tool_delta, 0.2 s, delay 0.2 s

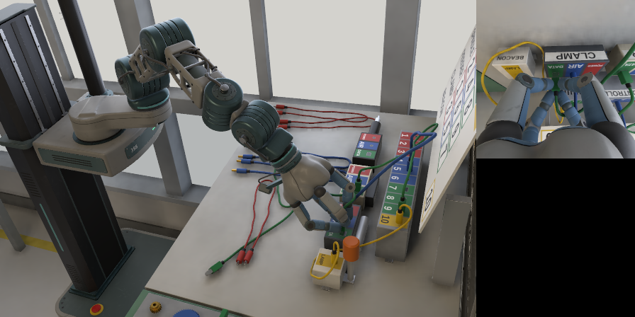R 123 691 708, 57 79 -21, 78 -45 42, 11, tips 0 -18 156, 19 0 156, 0 12 153, -12 0 152. Base. Camera 1634, -7 59 81, 99 12 0

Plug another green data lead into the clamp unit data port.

R499501506500500500489t500525485i463500473m500472479r527500480 B500500500
